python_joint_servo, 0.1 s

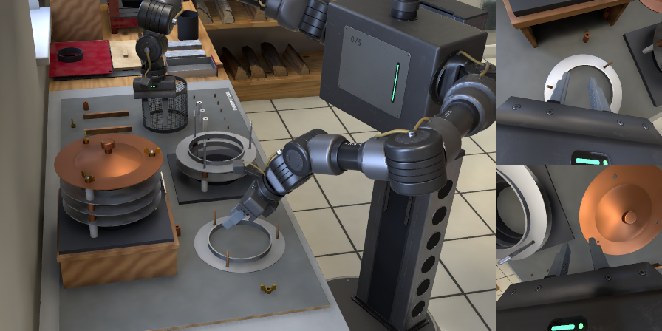R joints 115 60 -124 105 -68 12 -105, 490 -426 131, 6 14 -99, 86 -51 -2, 34. L joints 93 24 -109 108 -37 -18 -70, 554 18 103, 34 -52 -78, -83 -56 1, 34. Torso joints 727. Base. Camera 1291 1017 1019, -52 -67 -53, -80 60 3
right.servo_j([2.004, 1.048, -2.157, 1.828, -1.181, 0.216, -1.841])
right.gripper.move(0.034)
left.servo_j([1.624, 0.421, -1.901, 1.890, -0.637, -0.322, -1.219])
left.gripper.move(0.034)
torso.move(0.727)
base.move(0.000, 0.000, 0.000)

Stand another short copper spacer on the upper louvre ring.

right.servo_j([2.007, 1.165, -2.174, 1.703, -1.156, 0.216, -1.875])
left.servo_j([1.611, 0.236, -1.896, 1.724, -0.650, -0.358, -1.115])
torso.move(0.726)
